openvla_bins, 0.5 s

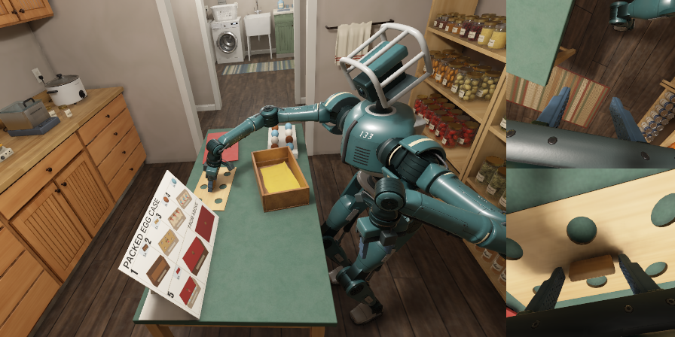R -195 72 1331, -14 78 61, -12 60 -79, 80. L 335 226 759, 10 80 59, 99 -16 5, 60. Base. Camera 839, -10 -81 -58

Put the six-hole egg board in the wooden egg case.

128 128 128 128 128 128 114 128 128 128 128 128 128 138 128 128 128
